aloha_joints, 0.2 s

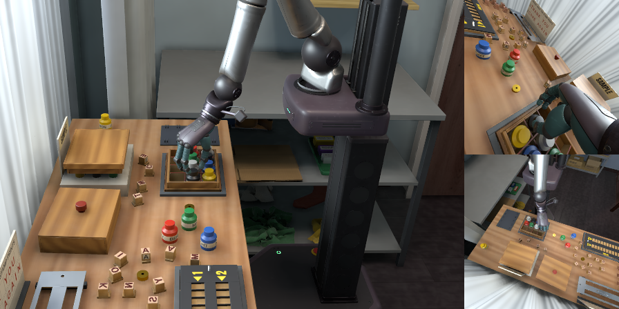R joints -25 38 -2 128 -17 -25 11, 427 192 880, 0 2 -100, 86 52 1, 32, tips 15 24 125, 24 70 125, 6 70 125, -10 41 65, -22 39 58. Torso joints 736. Base. Camera 465 1538 1693, -9 -86 -50, -100 8 5
[-0.435, 0.668, -0.044, 2.238, -0.296, -0.437, 0.187, 0.33, 0.015, 0.024, 0.125, 0.024, 0.070, 0.125, 0.006, 0.070, 0.125, -0.010, 0.041, 0.065, -0.022, 0.039, 0.058, 0.736, 0.000, 0.000, 0.000]

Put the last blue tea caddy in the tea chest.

[-0.578, 0.657, -0.015, 2.154, -0.237, -0.333, 0.163, 0.33, 0.015, 0.023, 0.125, 0.024, 0.070, 0.125, 0.006, 0.071, 0.125, -0.010, 0.041, 0.066, -0.021, 0.039, 0.060, 0.736, 0.000, 0.000, 0.000]
